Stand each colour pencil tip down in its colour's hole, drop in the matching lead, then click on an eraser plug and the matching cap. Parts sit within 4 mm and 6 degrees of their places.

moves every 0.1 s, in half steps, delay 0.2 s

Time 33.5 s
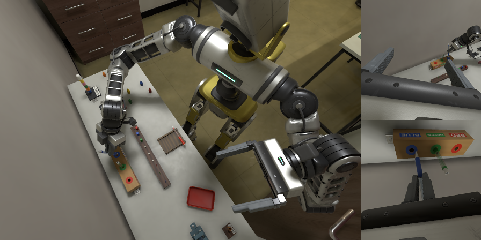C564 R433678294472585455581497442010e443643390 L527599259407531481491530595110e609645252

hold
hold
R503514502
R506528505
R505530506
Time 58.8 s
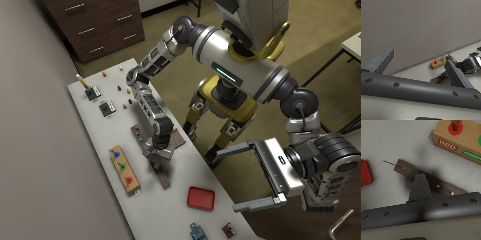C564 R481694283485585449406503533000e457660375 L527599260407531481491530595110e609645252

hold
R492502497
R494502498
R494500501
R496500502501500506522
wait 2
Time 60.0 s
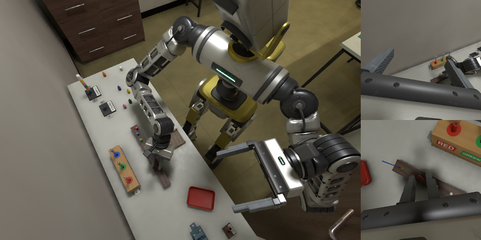C564 R480694284482585450406500533022e457660375 L527599260407531481491530595110e609645252

R499474514502502504500
R500476513
R501486508
hold
hold
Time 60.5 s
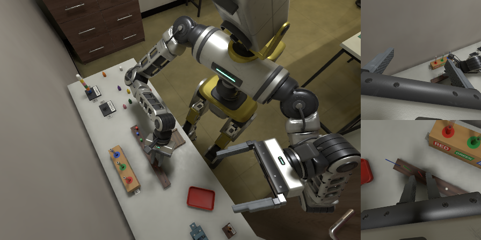C564 R480688287480585451406498534022e456658375 L527599259407531481491530595110e609645252

R501500498500500500478
hold
hold
hold
hold
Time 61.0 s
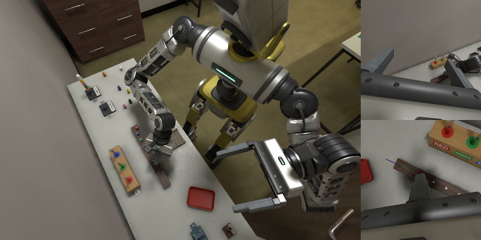C564 R480688287480585451406498534000e456658374 L527599260407531481491530595110e609645252

hold
R500500500500500500510
R500500500500500500509
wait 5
R499500502500500500503
R499500502500500500503
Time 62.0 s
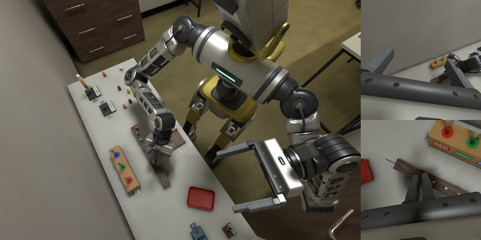C564 R480688287480585451406498534008e456658374 L527599260407531481491530595110e609645252

R500500500500500500496
hold
hold
hold
hold
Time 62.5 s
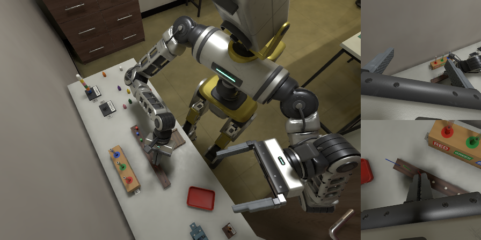C564 R480688287480585451406498534004e456658375 L527599260407531481491530595110e609645252

R500500500500500500512
hold
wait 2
R498500496
R499500489
R498500483500500497500
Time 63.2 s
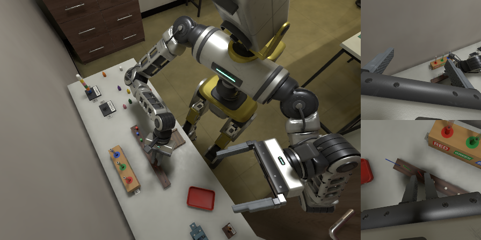C564 R480688286480585451406498534016e456658374 L527599260407531481491530595110e609645252

R496502482
R495500486500498497500
hold
R500500500
hold
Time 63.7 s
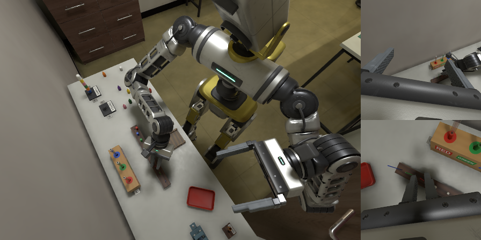C564 R479688283482585450406500533016e456658372 L527599260407531481491530595110e609645252

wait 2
R500500500500500500497
hold
R500500500500500500497
hold
R500500500500500500497
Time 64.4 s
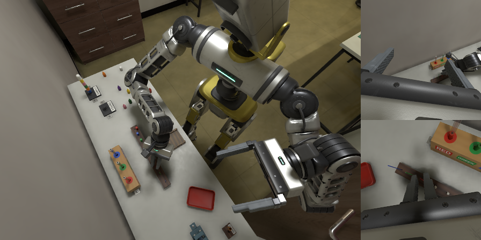C564 R479688283482585450406500533010e456658372 L527599260407531481491530595110e609645252

hold
R500500500500500500497
hold
hold
R500486500
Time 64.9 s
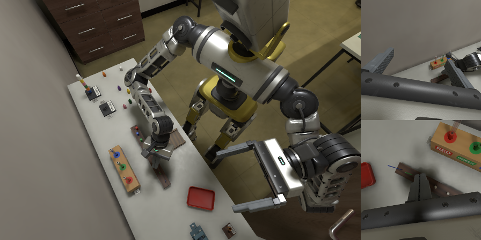C564 R479688283482585450406500533000e456658372 L527599260407531481491530595110e609645252

R500470500
R500452500499502502500
R497440498497504500500
R488420496497506500500
R478406496496506502500
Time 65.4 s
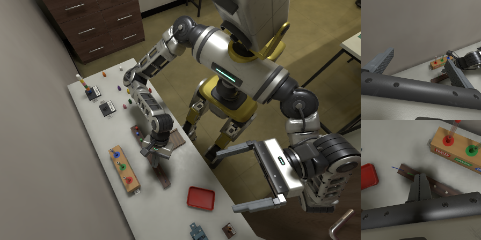C564 R479679283481584450406500535000e455655370 L527599260407531481491530595110e609645252

R460404492496506502500
R443414489496506502500
R425432486496506502500
R420452486496506502500
R433472489496508502500
